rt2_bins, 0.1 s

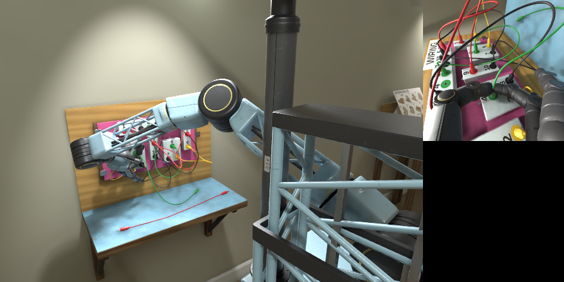R -38 896 958, 84 43 -34, -39 3 -92, 0, tips 0 -12 156, 30 94 176, 0 9 159, -30 96 176. Base. Camera -503 -125 1342, 61 74 -29, 77 -64 -1

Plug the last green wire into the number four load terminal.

0 128 126 126 128 128 128 255 128 128 128 128 128 128 128 128 128 128 128 128 128 128 128
